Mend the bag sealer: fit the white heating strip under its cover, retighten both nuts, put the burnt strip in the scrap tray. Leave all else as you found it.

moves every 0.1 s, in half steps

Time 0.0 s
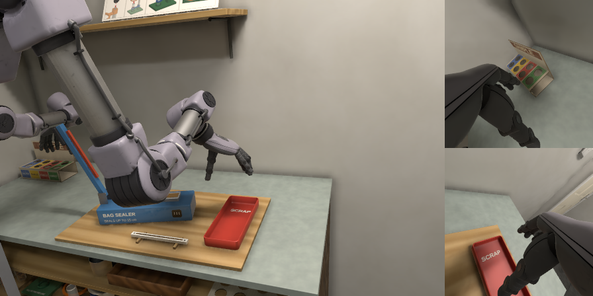C520 R494603472501600502596499528096t515488623i526605624m505606625r484606622l460602603e458561382 L329603561501600501583500445096t515512623i526395624m505394625r484394622l460398603e339548465

hold
R498500497 L500494500
R495500489502500499500 L499482498500502500500
R488500479505500496500 L500462493502508499500
R481500467506500495500 L501442487503516500500
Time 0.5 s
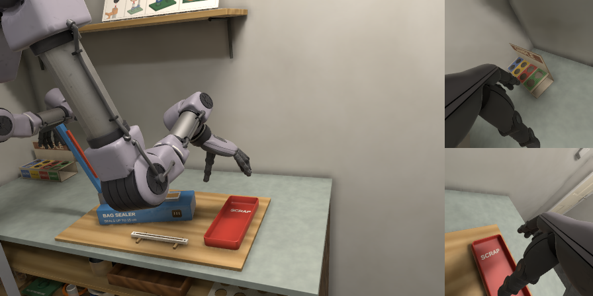C520 R492603470502600504596497528096t515488623i526605624m505606625r484606622l460602603e457562379 L329597560501600502581500442096t515512623i526395624m505394625r484394622l460398603e338549464

R474500454508500494500 L508424480508528501500
R469498443510500493500 L516406474513540501500
R462498434514500492500 L525402462517554503500
R457500427516500491500 L533400457521564505500
R455500424515500489500 L541404451525570507500
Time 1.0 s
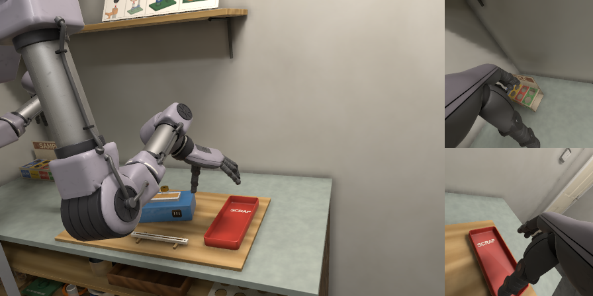C520 R483602454509598515595487527096t515488623i526605624m505606625r484606622l460602603e449562360 L334573552502599516549513414096t515512623i526395624m505394625r484394622l460398603e332557450

R456500426513500491500 L544408448526574509500
R457498430514500492500 L547412452525576514500
R462500434514500492500 L549416455524576517500
R465500441511500492500 L546422462522568516500
R469500451510500493500 L541434471516558516500
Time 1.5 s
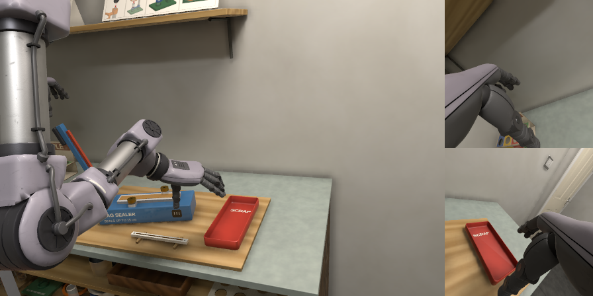C520 R474602438517595526594477525096t515488623i526605624m505606625r484606622l460602603e434556338 L346552541505594534487534407096t515512623i526395624m505394625r484394622l460398603e326562438

R480500465506500495500 L530452483508540511500
R487500475505500496500 L520466490505526506500
R492500486 L509482496502514503500
hold
L503498500
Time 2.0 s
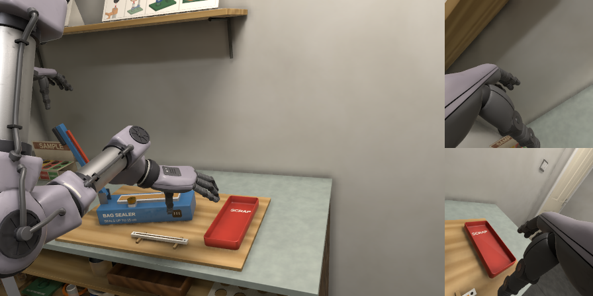C520 R471602433519594528593474525096t515488623i526605624m505606625r484606622l460602603e428552331 L349546539506593536470536412096t515512623i526395624m505394625r484394622l460398603e324561440

hold
hold
B500498501
B501494503
B502487506
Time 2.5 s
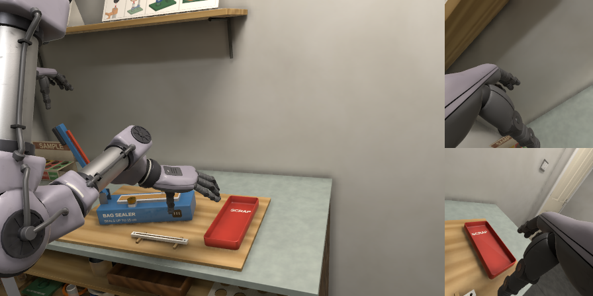C520 R472602434518594528593474525096t515488623i526605624m505606625r484606622l460602603e429552331 L350546539506593536471536412096t515512623i526395624m505394625r484394622l460398603e325561440

B504480509
B505473511
B507466514
B508460517
B509455520
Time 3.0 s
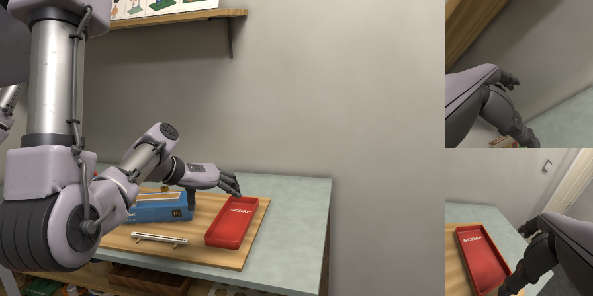C520 R486602436517594529592474530096t515488623i526605624m505606625r484606622l460602603e446552331 L359546535504593536475536410096t515512623i526395624m505394625r484394622l460398603e337561436

B510450523
B511445525
B512440527
B512437527
B513434529
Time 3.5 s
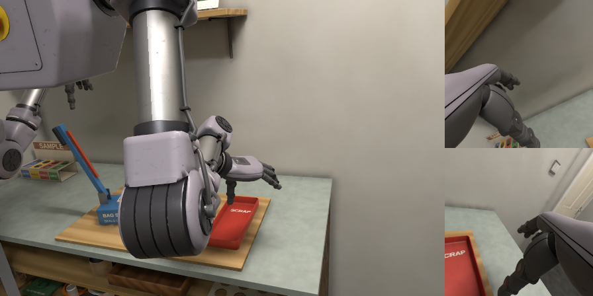C520 R511602441514594531589474538096t515488623i526605624m505606625r484606622l460602603e479552334 L376546529501593537483536408096t515512623i526395624m505394625r484394622l460398603e361561428

B515430531
L501500502 B515427532
B516425533
B515425533
B516423535
